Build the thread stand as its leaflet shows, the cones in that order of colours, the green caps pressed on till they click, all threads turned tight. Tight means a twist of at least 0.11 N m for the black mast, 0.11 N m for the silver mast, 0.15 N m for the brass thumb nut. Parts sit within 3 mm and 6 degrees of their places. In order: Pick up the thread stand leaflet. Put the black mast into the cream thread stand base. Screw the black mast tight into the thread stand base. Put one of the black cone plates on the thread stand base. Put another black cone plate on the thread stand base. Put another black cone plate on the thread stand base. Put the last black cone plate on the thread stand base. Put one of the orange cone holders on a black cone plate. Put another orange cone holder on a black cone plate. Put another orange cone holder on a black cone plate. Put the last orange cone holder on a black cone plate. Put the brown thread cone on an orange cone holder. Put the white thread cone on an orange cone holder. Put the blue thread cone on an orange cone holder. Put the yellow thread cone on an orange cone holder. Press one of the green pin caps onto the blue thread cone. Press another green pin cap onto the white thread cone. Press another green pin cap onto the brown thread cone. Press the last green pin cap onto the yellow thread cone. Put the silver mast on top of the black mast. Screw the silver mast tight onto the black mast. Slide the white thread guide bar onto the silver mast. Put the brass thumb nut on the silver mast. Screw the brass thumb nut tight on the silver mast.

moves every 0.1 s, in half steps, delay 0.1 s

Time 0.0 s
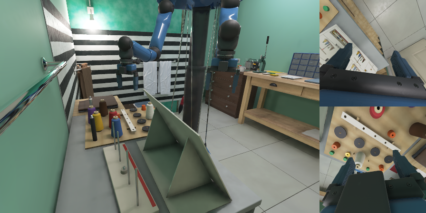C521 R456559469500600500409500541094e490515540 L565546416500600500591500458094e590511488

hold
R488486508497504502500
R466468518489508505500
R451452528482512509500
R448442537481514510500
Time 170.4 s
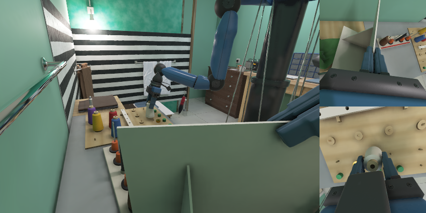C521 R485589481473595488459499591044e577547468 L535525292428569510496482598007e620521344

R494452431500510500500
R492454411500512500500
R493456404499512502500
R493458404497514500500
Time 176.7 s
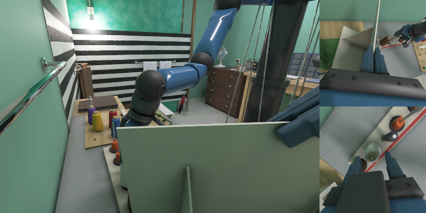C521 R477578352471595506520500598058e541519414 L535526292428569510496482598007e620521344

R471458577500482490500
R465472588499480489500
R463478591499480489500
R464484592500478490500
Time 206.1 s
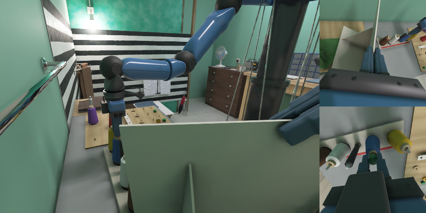C521 R462577379499600500459500591021e526518427 L536525292428568510496482598007e621521344

hold
hold
R502504501
R502494501
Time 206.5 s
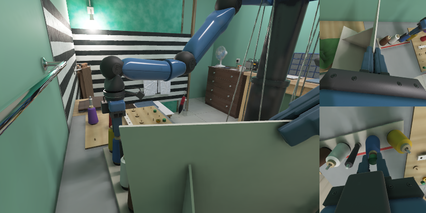C521 R462577379499600500459500591021e526519427 L536525292428568510496482598007e621521344

R502492501
hold
hold
R499492502500500500512
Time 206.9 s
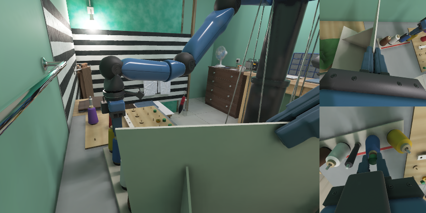C521 R462577379500600500459500591021e526519427 L535526292428569510496482598007e620521344

R502492501500500500500
hold
R502492501
hold
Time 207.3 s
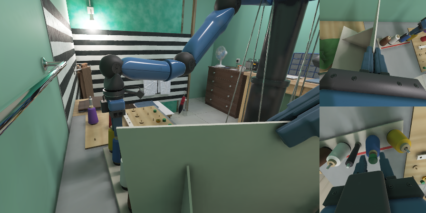C521 R462576379500600500459500591033e526519427 L535525292428569510496482598007e620521344

hold
hold
R509476520500504500500
R520454542499512502500
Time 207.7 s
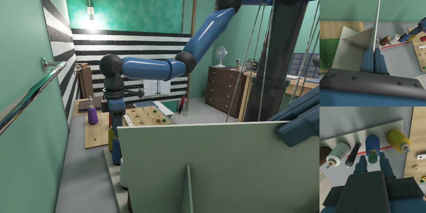C521 R463575379500600500460500591033e526519427 L535526292428569510496482598007e621521344

R531474561499534504500
R536504576499554504500
R538518580499564507500
R535522575499566507500
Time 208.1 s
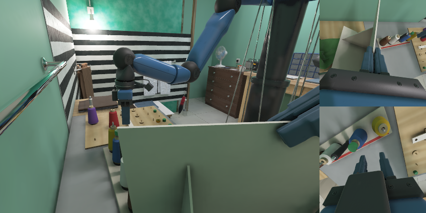C521 R469571393496600500489500599033e534529436 L536525292428569510496482598007e620521344

R533526573501564506500
R533526573503564505500
R535524575503564505500
R536522576503564505500
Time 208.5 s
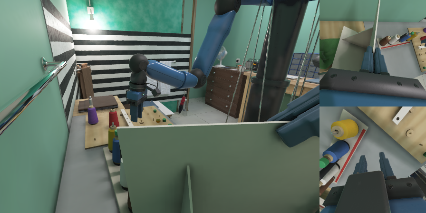C521 R477577410491600504539500592033e546539447 L535526292428569510496482598007e620521344

R536522576505564507500
R535522575505564507500
R535524575506564505500
R536524576507564503500
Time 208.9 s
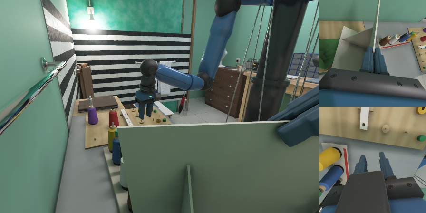C521 R484582426490599511578501562033e557544456 L535525292428569510496482598007e621521344

R538522574506564502500
R538522574506564502500
R538524574507564501500
R538524574507564501500
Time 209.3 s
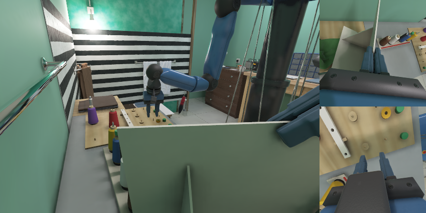C521 R493588443496598519599500517033e566546462 L535525292428569510496482598007e620521344

R539522573508564499500
R540522571508564499500
R537522569507560498500
R534518563507556498500
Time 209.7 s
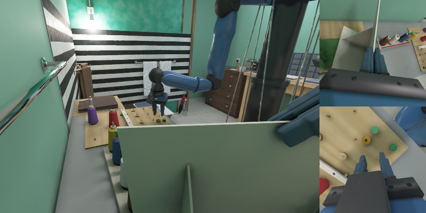C521 R501593459508597524595500467033e573547466 L535525292428569510496482598007e620521344

R530516552507548498500
R526512541504538498500
R519508531501526498500
R512506520501516498500
